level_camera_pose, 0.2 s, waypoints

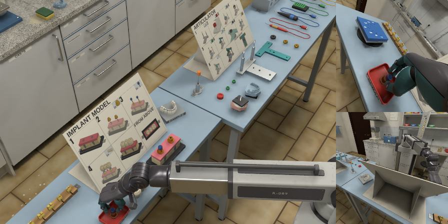R -210 1303 782, 0 100 0, -100 0 9, 23, tips 15 29 122, 24 69 122, 6 66 123, -8 31 79, -18 32 70. Base. Camera 2227, -1 71 70, 100 1 0
R447826445500600500400500509023t500500500i500500500m500500500r500500500l500500500 B500500500

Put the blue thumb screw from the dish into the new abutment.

R447826445500600500400500509018t500503500i500499500m500496500r500501499
